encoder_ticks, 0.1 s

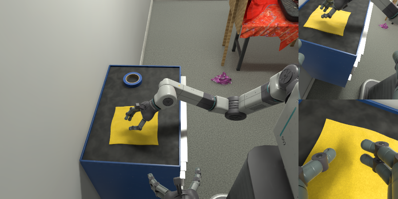R joints 24 17 -1 98 -154 69 -110, 680 -242 1032, 75 16 -65, 35 -92 17, 35, tips 0 -27 146, 12 26 147, -12 25 146. L joints 29 18 -4 133 80 -99 75, 468 96 1227, 18 -85 -50, -97 -23 6, 126, tips 0 75 145, 12 -74 147, -12 -74 147. Torso joints 347. Camera 480 412 1935, 10 -66 -74, -99 -9 -5
2316,2247,2032,3168,292,2838,796,35,0,-27,146,12,26,147,-12,25,146,2381,2255,2005,3556,2961,918,2906,126,0,75,145,12,-74,147,-12,-74,147,347

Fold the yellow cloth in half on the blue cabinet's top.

2364,2255,1978,3122,299,2819,811,35,0,-26,145,12,25,147,-12,25,146,2382,2254,2006,3557,2961,918,2907,126,0,75,145,12,-74,147,-12,-74,147,346
